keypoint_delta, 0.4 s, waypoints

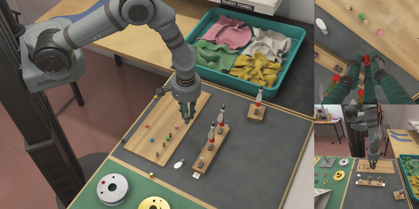R 25 993 798, 1 100 1, -76 0 65, 19. Base. Camera 1908, -7 75 66, 100 9 0

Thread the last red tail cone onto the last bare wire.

R537427358493500504506500493 B500500500
